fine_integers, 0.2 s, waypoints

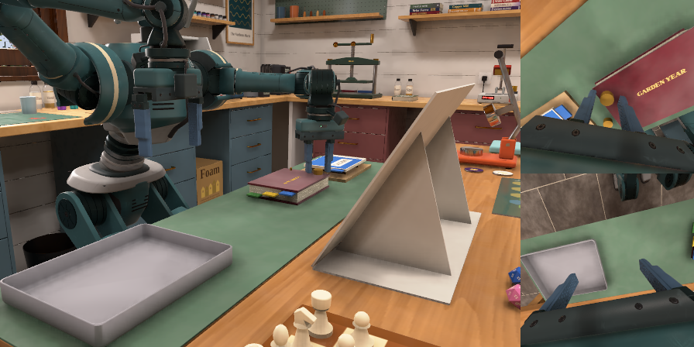R 402 -338 168, 0 0 -100, 0 100 0, 110. L 478 109 51, 0 0 -100, -72 -69 0, 40. Base. Camera 890 -880 291, -49 84 -23, 86 51 1
40190,-33830,16832,-17,-31416,-10,11000,47785,10902,5086,-28858,12332,16,3959,0,0,0

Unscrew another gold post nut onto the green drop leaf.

40193,-33824,16832,-16,-31416,-9,11000,47793,10951,4992,-28853,12415,22,1613,34,-47,-6
